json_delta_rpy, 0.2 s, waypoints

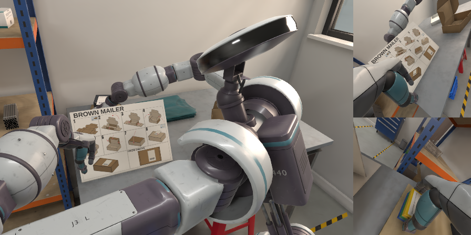R 876 -128 30, 8 -7 -99, 72 69 1, 84, tips 21 6 154, 30 110 155, 6 111 154. L 557 198 174, -1 0 -100, -42 91 1, 13, tips 22 -34 153, 23 -82 155, 9 -54 93. Base. Camera -68 621 800, 45 -74 -51, -83 -55 6

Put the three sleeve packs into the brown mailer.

{"right": {"position": {"x": 0.6, "y": 0.5, "z": 27.4}, "rotation": {"roll": 0.2, "pitch": -0.3, "yaw": 0.0}, "grip": 0.58, "thumb": {"thumb_x": 0.9, "thumb_y": 22.4, "thumb_z": -1.2}, "index": {"index_x": -0.1, "index_y": -13.5, "index_z": -0.5}, "middle": {"middle_x": 0.0, "middle_y": -8.5, "middle_z": -0.8}}, "left": {"position": {"x": -0.1, "y": -0.1, "z": 0.2}, "rotation": {"roll": 0.1, "pitch": 0.0, "yaw": 0.1}, "thumb": {"thumb_x": 0.2, "thumb_y": -0.1, "thumb_z": 0.0}, "index": {"index_x": -0.1, "index_y": -0.1, "index_z": 0.0}, "middle": {"middle_x": 0.0, "middle_y": 0.0, "middle_z": -0.2}}, "base": {"forward": -0.1, "left": 0.1, "turn_left": 0.0}}
